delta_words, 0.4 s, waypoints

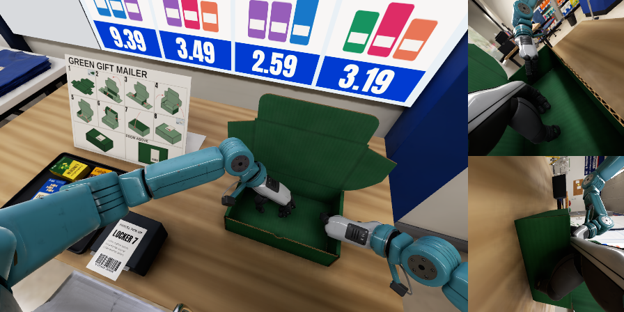R 252 566 256, 7 75 66, -97 -10 23, 3, tips 14 26 123, 21 44 123, 5 44 124. L 103 577 288, 0 100 0, -99 0 17, 38, tips 16 -22 124, 21 -74 125, 4 -74 125. Base. Head 19 50. Camera 594, 0 77 64, 100 0 0

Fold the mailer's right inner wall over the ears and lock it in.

R left 2 down 1 near 2 ccw 1 close 3t504523493i497482490m500491495 L left 2 down 7 away 1 tipaway 0 open 3t499502501i500500500m500500501 B500500500 E501500
